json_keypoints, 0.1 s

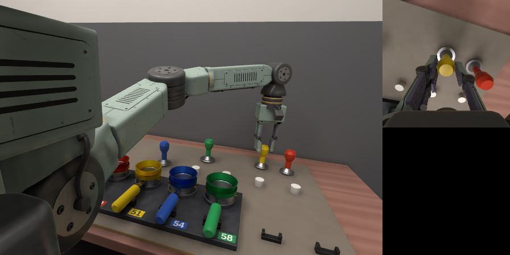R 805 -281 93, 0 0 -100, 27 -96 0, 32. Base. Camera 78 -225 336, 92 27 -27, 30 -95 6
{"arm": {"points": [804.9, -281.0, 212.8, 798.2, -256.1, 92.8, 812.4, -306.3, 92.9]}, "base": [0.0, 0.0, 0.000]}

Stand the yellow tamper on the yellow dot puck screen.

{"arm": {"points": [805.0, -281.1, 213.9, 799.2, -259.8, 93.8, 811.4, -302.7, 93.9]}, "base": [-0.2, 0.0, 0.000]}
